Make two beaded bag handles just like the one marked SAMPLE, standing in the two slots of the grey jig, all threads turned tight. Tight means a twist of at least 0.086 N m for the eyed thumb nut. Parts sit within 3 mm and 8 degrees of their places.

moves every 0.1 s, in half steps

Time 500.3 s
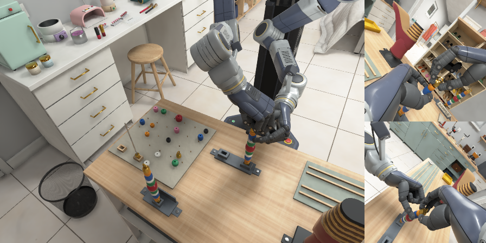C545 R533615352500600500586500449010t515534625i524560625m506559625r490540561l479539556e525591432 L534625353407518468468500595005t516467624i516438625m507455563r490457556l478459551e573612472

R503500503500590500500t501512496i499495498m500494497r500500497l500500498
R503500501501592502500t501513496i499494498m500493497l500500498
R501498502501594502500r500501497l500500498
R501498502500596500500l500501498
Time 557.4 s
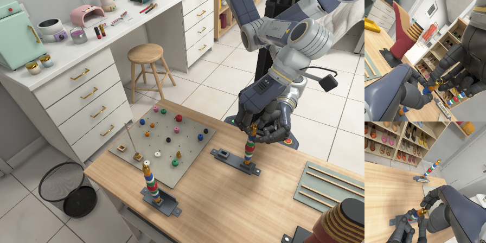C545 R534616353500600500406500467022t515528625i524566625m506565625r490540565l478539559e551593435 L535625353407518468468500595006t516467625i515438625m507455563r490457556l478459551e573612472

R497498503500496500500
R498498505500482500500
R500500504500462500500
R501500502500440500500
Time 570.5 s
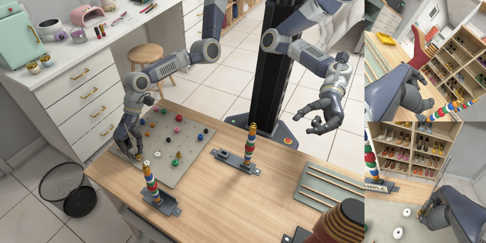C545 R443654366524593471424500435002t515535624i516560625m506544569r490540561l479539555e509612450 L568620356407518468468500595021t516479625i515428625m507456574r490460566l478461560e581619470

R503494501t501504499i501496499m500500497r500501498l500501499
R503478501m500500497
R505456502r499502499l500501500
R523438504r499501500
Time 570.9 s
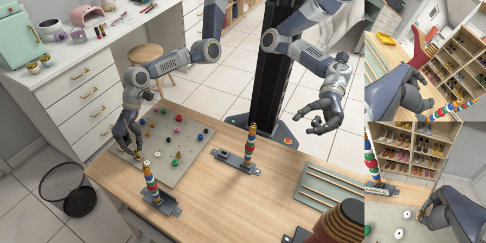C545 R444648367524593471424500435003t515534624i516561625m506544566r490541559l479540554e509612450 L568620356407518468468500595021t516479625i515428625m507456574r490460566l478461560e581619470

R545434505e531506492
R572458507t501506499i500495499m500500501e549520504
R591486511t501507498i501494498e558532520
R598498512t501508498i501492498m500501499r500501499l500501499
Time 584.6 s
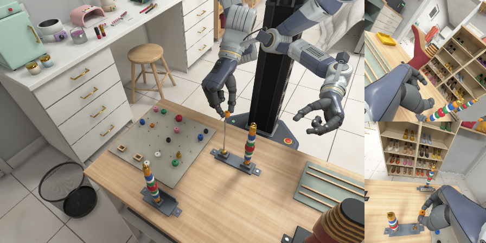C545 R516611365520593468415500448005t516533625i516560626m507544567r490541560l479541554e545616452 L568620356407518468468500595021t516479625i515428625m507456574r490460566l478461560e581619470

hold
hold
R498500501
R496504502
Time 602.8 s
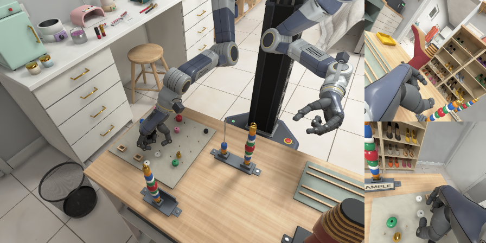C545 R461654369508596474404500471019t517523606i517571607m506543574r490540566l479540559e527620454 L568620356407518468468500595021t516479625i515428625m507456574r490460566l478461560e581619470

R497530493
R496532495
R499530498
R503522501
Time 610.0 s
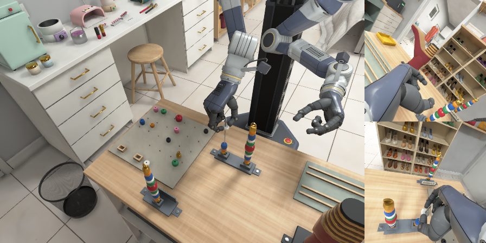C545 R516630364516595473415500448007t517530608i518561608m506545565r490543557l478541552e544621458 L568620356407518468468500595021t516479625i515428625m507456574r490460566l478461560e581619470

R501578502
R501574502e501518528
R501556502
R501536502i501496498
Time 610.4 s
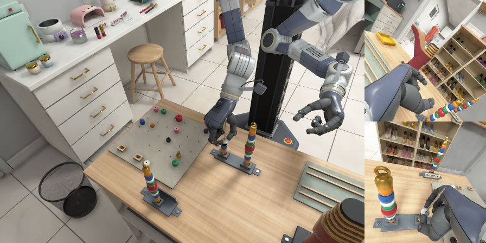C545 R516645363516595473415500448007t517530608i518561608m506545565r490543557l478541552e543625464 L568620356407518468468500595021t516479625i515428625m507456574r490460566l478461560e581619470

R502518504t500501499i500499499
Rt500499500i500501500
Rt500497500i500502500
Rt500496500i500504500
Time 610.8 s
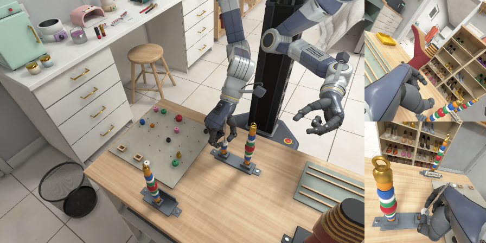C545 R517646364516595473415499448010t517528608i518562608m506545565r490543557l478541552e543626465 L568620356407518468468500595021t516479625i515428625m507456574r490460566l478461560e581619470

Rt499492500i498510500m500499503r500498502l500499502
Rt499495499m500500506r500498504
Ri499505499m500499507r500497504l501498503
Rm500500505r500500506l501499503
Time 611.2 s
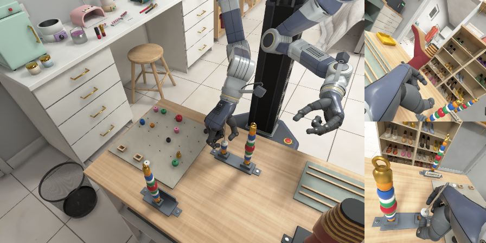C545 R517646364516595473415499448020t517523607i517571608m506544571r490540561l479540555e543626465 L568620356407518468468500595021t516479625i515428625m507456574r490460566l478461560e581619470

Rm500500503r500500504l500500502
Rm500500502r500501503l500500502
Rr500500502l500500502
hold
Rl500500502
hold
Ri500500501
Rt501498504i499504506
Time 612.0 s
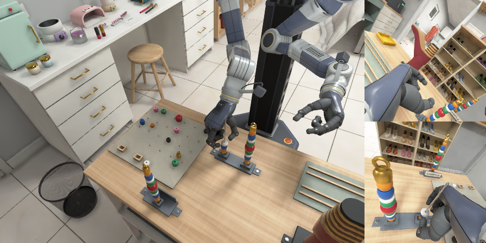C545 R517646364516595473415499448020t517523607i517571607m506543574r491540566l478540559e543626465 L568620356407518468468500595021t516479625i515428625m507456574r490460566l478461560e581619470

Rt501490513i498514515
Rt502477517i498526516
Rt498470511i500528508
Rt499477504
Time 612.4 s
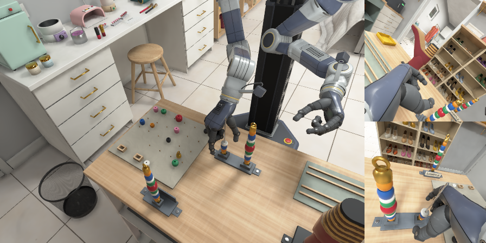C545 R517646364516595473415499448056t518500624i514598625m506543574r491540566l478540559e543626465 L568620356407518468468500595021t516479625i515428625m507456574r490460566l478461560e581619470

Rt498489500i501507499
Rt499496499
hold
hold
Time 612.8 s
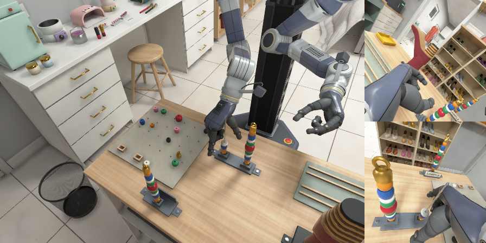C545 R517646364516595473415499448071t516489623i515606624m506543574r491540566l478540559e543626465 L568620356407518468468500595021t516479625i515428625m507456574r490460566l478461560e581619470

R493494514t500508501i500496501
R483488528t500517501i500489501
R473484541i500487501
R466482550t499512500i499487500
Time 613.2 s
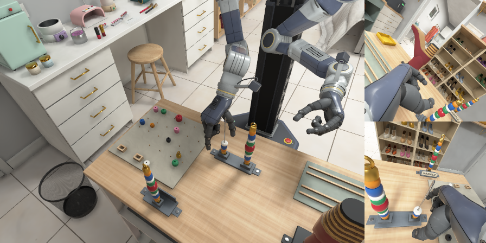C545 R513644369516595472414499448051t516503624i515594625m506543574r491540566l478540559e542627468 L568620356407518468468500595021t516479625i515428625m507456574r490460566l478461560e581619470

R459488558499500498500t499514500i499487500
R451496561t500515500i500487500
R447500560t500513500i500487500
R447500560499500498500t501500500i500498500
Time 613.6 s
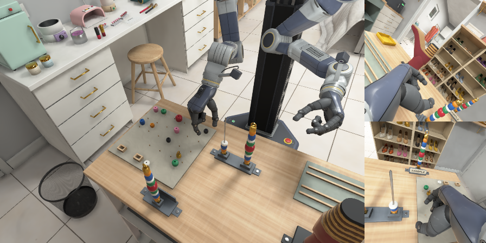C545 R502643382517595472414500448027t515519624i515578625m506543574r491540566l478540559e538631476 L568620356407518468468500595021t516479625i515428625m507456574r490460566l478461560e581619470

R447500560497500499500t500503500i500495500m500500499r500500498l500500499
R447500560t500501500i500495500m500500501r499500500l500499500
R447500560499498498500t499503500i500495500
R445500561499500498500t500502500m500500501
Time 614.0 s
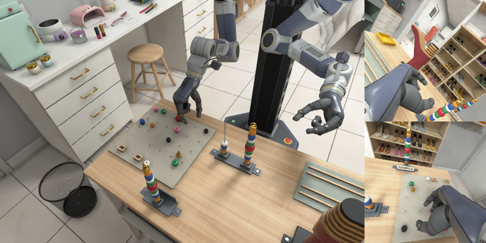C545 R490643395518594471415500448023t515520624i515573625m506543574r490540566l478539559e535634485 L568620356407518468468500595021t516479625i515428625m507456574r490460566l478461560e581619470

R445500561497500499500t500507499i501493499m500500497r500501498l501501498
R447500560t500502500i500498500m500500499r501500500l501500500
R447500560t500499500i500501500m500500501r500500501
R447502560497500499500
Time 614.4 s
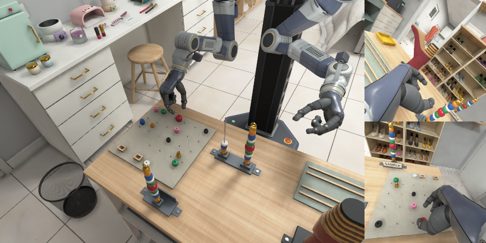C545 R477643408519593470415500448018t515523624i515570625m507543573r490540566l479539559e533635490 L568620356407518468468500595021t516479625i515428625m507456574r490460566l478461560e581619470

R447502560
R448502558
R453510554
R462522544499500498500
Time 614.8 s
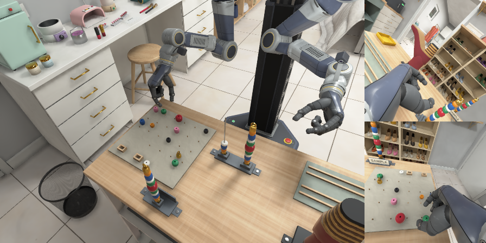C545 R466645420519593469415500448021t515522624i515572625m507543575r490540566l479539560e532635492 L568620356407518468468500595021t516479625i515428625m507456574r490460566l478461560e581619470

R478528526
R495526509
R503514501
hold
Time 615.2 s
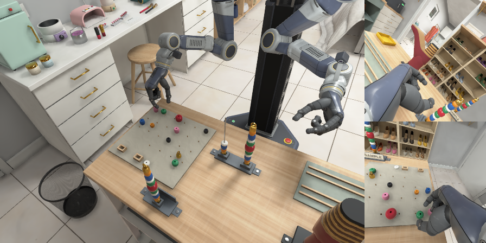C545 R463650423520593468415500447021t515522624i515572625m507543575r490540566l479539560e533635494 L568620356407518468468500595021t516479625i515428625m507456574r490460566l478461560e581619470

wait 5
R502500499
hold
R503498501
hold
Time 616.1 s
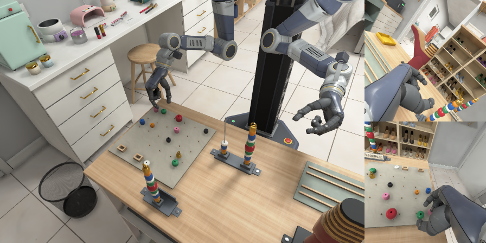C545 R463650423520593468415500448021t515522624i515572625m507543575r490540566l479539560e533635494 L568620356407518468468500595021t516479625i515428625m507456574r490460566l478461560e581619470

hold
R500516496
R498532494
R498534496
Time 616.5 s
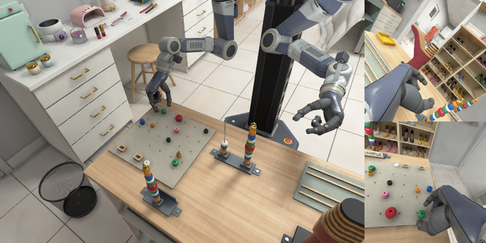C545 R462654422520593468415500447021t515522624i515572625m507543575r490540566l479539560e533635495 L568620356407518468468500595021t516479625i515428625m507456574r490460566l478461560e581619470

R500528500
R503516501
hold
hold
R500498500t500504500i500497500
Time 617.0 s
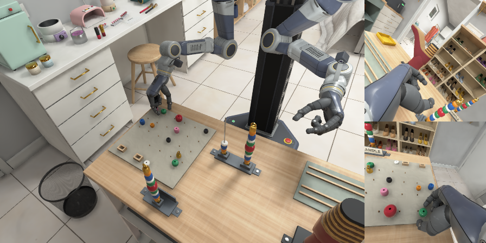C545 R463657422520593468415500448021t515522624i515572625m507543575r490540566l479539560e533635497 L568620356407518468468500595021t516479625i515428625m507456574r490460566l478461560e581619470

Rt500505500i500496500
Ri500496500
Rt500504500i500496500
Rt500504500i500496500
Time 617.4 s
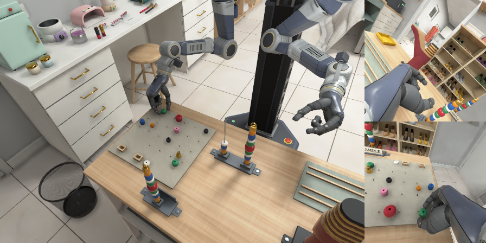C545 R462657422520593468415500448014t515527624i515568625m507543575r490540566l479539560e533635497 L568620356407518468468500595021t516479625i515428625m507456574r490460566l478461560e581619470

Rt500504500i500496500
Rt500504500i500496500
Rt500504500i500496500
Rt500501500i500498500
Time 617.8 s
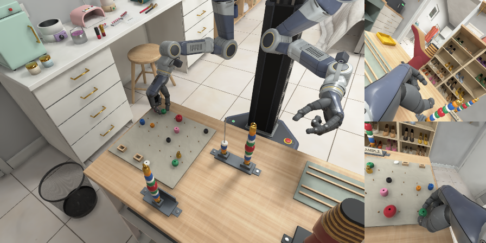C545 R462657422520593468415500448008t515530625i515564626m507543575r490540566l479539560e533635497 L568620356407518468468500595021t516479625i515428625m507456574r490460566l478461560e581619470

Rt500505498i501495498m500500498r500500498l500501498
Rt500506498i501494498m500500497r500500497l501500497
Rt500508498i501492498m500500497l501500497
Rm500500497r500500497l501500497
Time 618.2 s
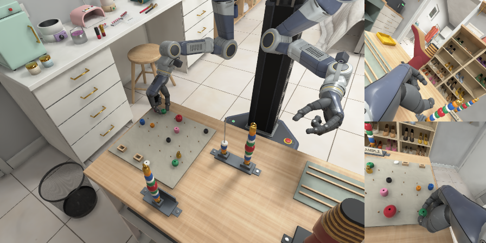C545 R462657422520593468415500448007t515531624i516563625m507543572r490540564l479539557e533635497 L568620356407518468468500595021t516479625i515428625m507456574r490460566l478461560e581619470

Rm500500497r500500497
Rm500500497r500500497l500500498
R503496501m500500497r500500497l500501498
R503476501
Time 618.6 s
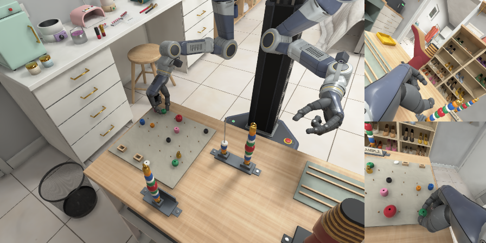C545 R462657422520593468415500448007t515531624i515563625m507544568r490540560l479540554e533635497 L568620356407518468468500595021t516479625i515428625m507456574r490460566l478461560e581619470

R504452498t501508498m500500497r500501498l500501498
R514430488
R528420473e497494451
R545430456m500501498r500501499l500501500e501492454
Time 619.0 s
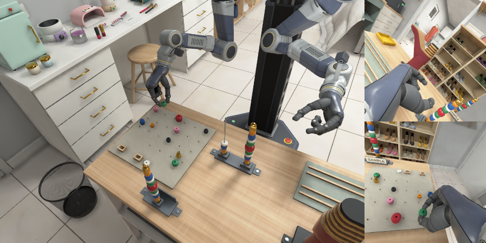C545 R465643419520593468415500448007t515531624i515563625m507544566r490541558l479541552e532634489 L568620356407518468468500595021t516479625i515428625m507456574r490460566l478461560e581619470

R560444441500500500500e504494462
R564450435
R566452434
R566454434
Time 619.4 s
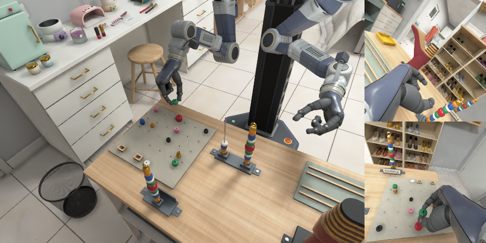C545 R479632405519593468415500448008t515531624i515563625m507545564r490541558l478541552e533633481 L568620356407518468468500595021t516479625i515428625m507456574r490460566l478461560e581619470

R564454435
R564454435
R566454434
R566454434
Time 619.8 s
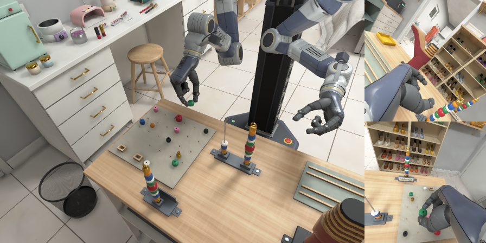C545 R494622390520593468415500448008t515531624i515563625m507545564r490541558l478541552e536628469 L568620356407518468468500595021t516479625i515428625m507456574r490460566l478461560e581619470

R564454435
R564454435
R562456436e528462447
R554468441
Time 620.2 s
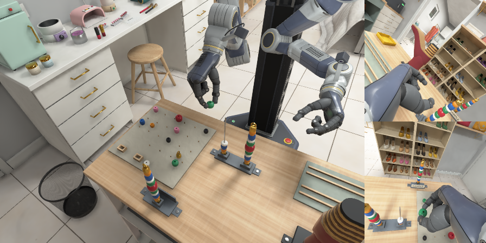C545 R508612376520593468415500448008t515531624i515563625m507545564r490541558l478541552e542620457 L568620356407518468468500595021t516479625i515428625m507456574r490460566l478461560e581619470

R545484447
R532498457
R523504467
R512502482
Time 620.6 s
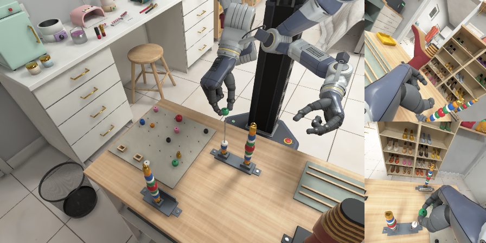C545 R516611365519593468415500448008t515531624i515563625m507545564r490541558l478541552e545616452 L568620356407518468468500595021t516479625i515428625m507456574r490460566l478461560e581619470

hold
hold
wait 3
R499500503
hold
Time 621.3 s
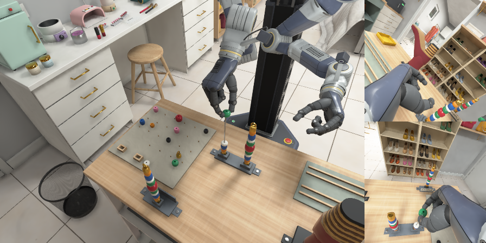C545 R516611365520593468415500448008t515531624i515563625m507545564r490541558l478541552e545616451 L568620356407518468468500595021t516479625i515428625m507456574r490460566l478461560e581619470

hold
hold
R499502503
R501504502
R501506502
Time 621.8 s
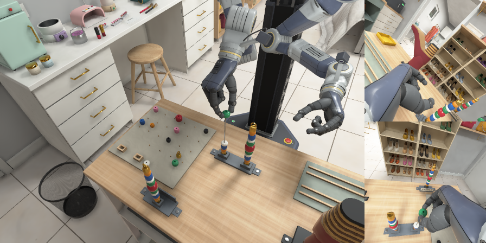C545 R516612365520593468415500448008t515531624i515563625m507545564r490541558l478541552e545616452 L568620356407518468468500595021t516479625i515428625m507456574r490460566l478461560e581619470

R501506502
R501508502
R501510502
R499514503
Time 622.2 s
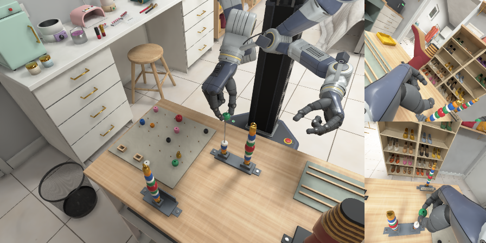C545 R516614365520593468415500448008t515531624i515563625m507545564r490541558l478541552e544617453 L568620356407518468468500595021t516479625i515428625m507456574r490460566l478461560e581619470

R499516503
R501516502
R501514502
R502508504
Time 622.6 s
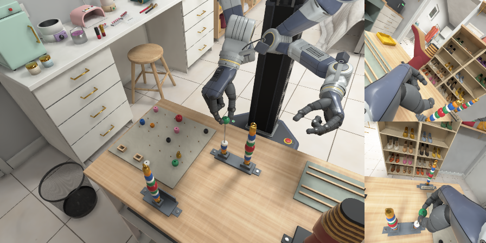C545 R516618365520593468415500448008t515531624i515563625m507545564r490541558l478541552e544619455 L568620356407518468468500595021t516479625i515428625m507456574r490460566l478461560e581619470

hold
hold
hold
R501514502
R501532502
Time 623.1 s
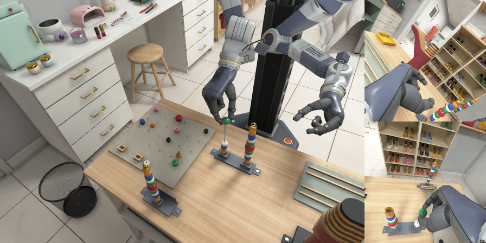C545 R516619365520593468415500448008t515531624i515563625m507545564r490541558l478541552e544620456 L568620356407518468468500595021t516479625i515428625m507456574r490460566l478461560e581619470

R501550502
R501562502
R499566503
R499560503
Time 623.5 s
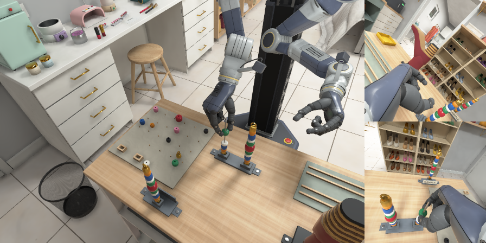C545 R516632365520593468415500448008t515531624i515563625m507545564r490541558l478541552e543624462 L568620356407518468468500595021t516479625i515428625m507456574r490460566l478461560e581619470

R501546502
R501530502t500506499i500495499r500501500
R501514502t500502500i500498500
R499504503t500499500i500501500r500499500
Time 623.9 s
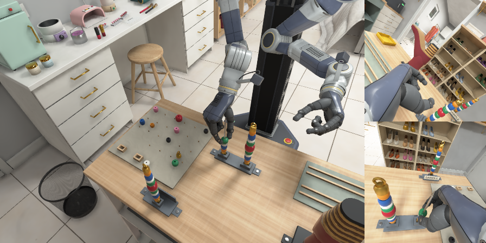C545 R516640365520593468415500448008t515531625i515564626m507545564r490542558l478541552e542626466 L568620356407518468468500595021t516479625i515428625m507456574r490460566l478461560e581619470

Rt500498500i500502500r500499500
Rt500497500i500503500
R501498502t500496500i500504500
Rt500494500i500505500m500501503r500500503l500499502
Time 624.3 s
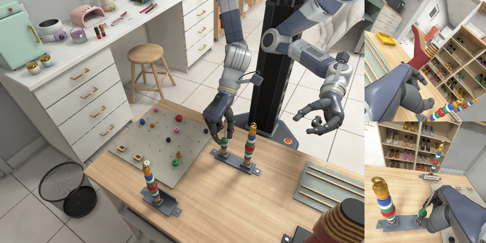C545 R516640365520593468415500448013t515527625i515567626m507545564r490541558l478541552e542626466 L568620356407518468468500595021t516479625i515428625m507456574r490460566l478461560e581619470

Rt500495500m500499506r500499504l500498505
Rm499500506
Ri500501500m499500505r500500502l500500503
Rr500500502l501500502
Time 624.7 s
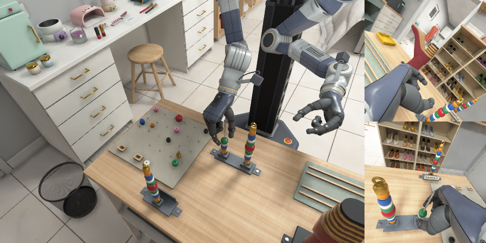C545 R516640365520593468415500448020t515523625i515571626m506544570r490540562l478540557e542626466 L568620356407518468468500595021t516479625i515428625m507456574r490460566l478461560e581619470

Rm500500502r500500502
Rm500500502r500500502
Rr500500502l500500501
Rr500500502
Rm500499501
hold
R498498505
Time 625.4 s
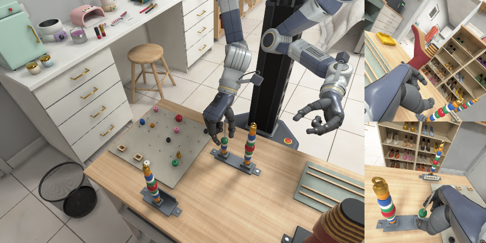C545 R516640365520593468415500448020t515523625i515571626m506543574r490540566l479540559e542626466 L568620356407518468468500595021t516479625i515428625m507456574r490460566l478461560e581619470

R490490519m500500501
R478484537
R464486556
R453492571t500497500i500503500
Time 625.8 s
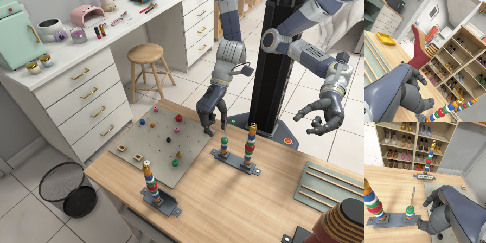C545 R510637374519593468415500448020t515523625i515572626m506543574r490540566l479540559e540628470 L568620356407518468468500595021t516479625i515428625m507456574r490460566l478461560e581619470

R445502576
R438510577t500497500
R437514578
R437516578
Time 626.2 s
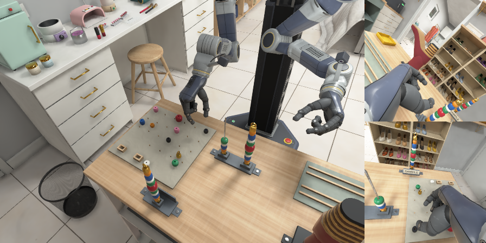C545 R496639391520593468415500448024t515519625i515574626m506543575r490540566l479540559e536633482 L568620356407518468468500595021t516479625i515428625m507456574r490460566l478461560e581619470

R437514578
R437514578
R440520574
R447526567
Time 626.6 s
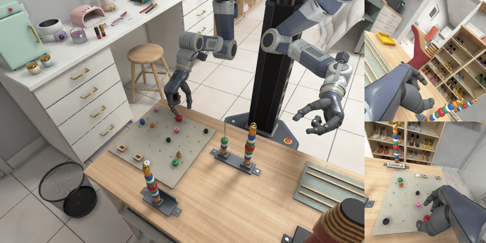C545 R482644407520593468415500448024t515519625i515574626m506543575r490540566l479540559e533635493 L568620356407518468468500595021t516479625i515428625m507456574r490460566l478461560e581619470

R468534543
R488536518
R499524503
hold
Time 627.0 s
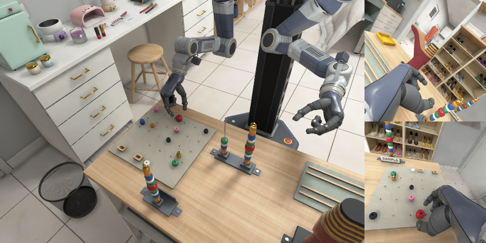C545 R479650411520593468415500448024t515519625i515574626m506543575r490540566l479540559e533635499 L568620356407518468468500595021t516479625i515428625m507456574r490460566l478461560e581619470

R503500501
hold
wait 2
R502498499
hold
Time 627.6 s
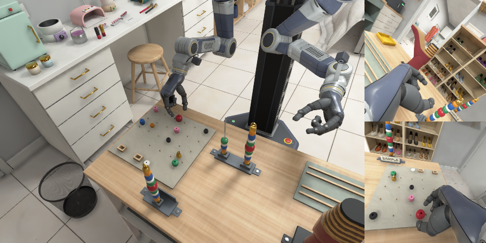C545 R479650411520593468415500448024t515519625i515574626m506543575r490540566l479540559e533635499 L568620356407518468468500595021t516479625i515428625m507456574r490460566l478461560e581619470

hold
hold
R501514497
R500528494
R498532494
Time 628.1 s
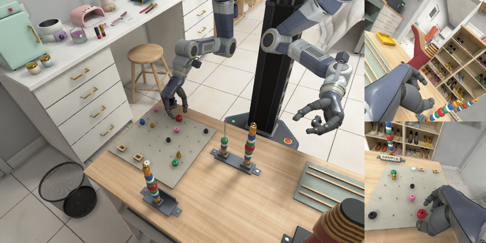C545 R479653410520593468415500448024t515519625i515574626m506543575r490540566l479540559e533635500 L568620356407518468468500595021t516479625i515428625m507456574r490460566l478461560e581619470

R499528498
R501516502
hold
hold
